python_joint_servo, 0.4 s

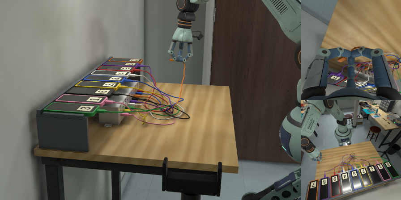R joints 38 27 86 15 56 -139, 449 -319 128, 11 4 -99, -7 100 3, 0, tips 0 -8 132, 7 4 132, -6 4 132. Torso joints 198. Base. Camera 321 1302 474, 15 -94 -31, -99 -16 1
arm.servo_j([0.657, 0.474, 1.495, 0.254, 0.975, -2.425])
arm.gripper.move(0.000)
arm.move_thumb(0.000, -0.008, 0.132)
arm.move_index(0.007, 0.004, 0.132)
arm.move_middle(-0.006, 0.004, 0.132)
torso.move(0.198)
base.move(0.000, 0.000, 0.000)

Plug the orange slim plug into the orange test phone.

arm.servo_j([0.673, 0.623, 1.236, 0.273, 1.099, -2.731])
arm.gripper.move(0.009)
arm.move_thumb(0.000, 0.007, 0.120)
arm.move_index(-0.013, -0.007, 0.113)
arm.move_middle(0.014, -0.008, 0.112)
